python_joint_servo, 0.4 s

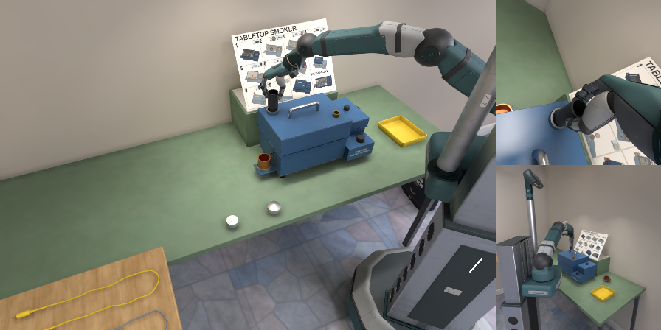R joints -82 54 52 37 0, 148 755 294, 0 0 -100, 13 99 0, 31, tips 15 23 124, 24 70 126, 7 70 125. Torso joints 650. Base. Camera -875 424 960, 66 29 -69, 37 -93 -3
arm.servo_j([-1.435, 0.936, 0.912, 0.650, -0.002])
arm.gripper.move(0.031)
arm.move_thumb(0.015, 0.023, 0.124)
arm.move_index(0.024, 0.070, 0.126)
arm.move_middle(0.007, 0.070, 0.125)
torso.move(0.650)
base.move(0.000, 0.000, 0.000)

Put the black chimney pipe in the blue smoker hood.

arm.servo_j([-1.436, 0.935, 0.924, 0.635, -0.001])
arm.gripper.move(0.016)
arm.move_thumb(0.018, 0.054, 0.114)
arm.move_index(0.022, 0.052, 0.121)
arm.move_middle(0.006, 0.055, 0.120)
